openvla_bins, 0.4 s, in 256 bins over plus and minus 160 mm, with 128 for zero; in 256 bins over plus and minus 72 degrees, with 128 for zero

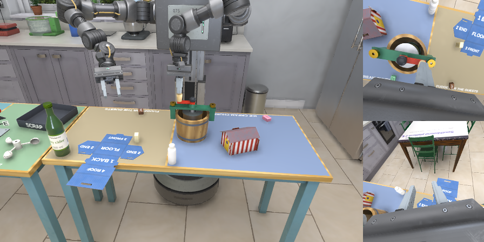R -277 -108 945, 25 90 -37, -95 16 -27, 42. L -10 -142 1108, -2 92 39, -99 -7 11, 0. Base. Camera 702, 1 -85 -52

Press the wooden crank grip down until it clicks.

128 128 128 128 128 128 97 128 119 123 129 128 128 3 128 128 128
